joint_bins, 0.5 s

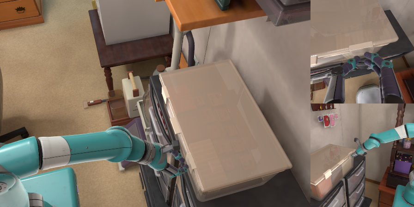R joints -7 0 114 -40 27 126, 512 3 163, 73 -13 -67, -18 -98 0, 8, tips 0 -12 122, 10 11 123, -10 11 123. Torso joints 531. Camera 345 -304 946, 16 55 -82, 96 -27 1

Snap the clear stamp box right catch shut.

121 82 135 145 172 87 168 128 101 128 128 155 128 128 154 128 128
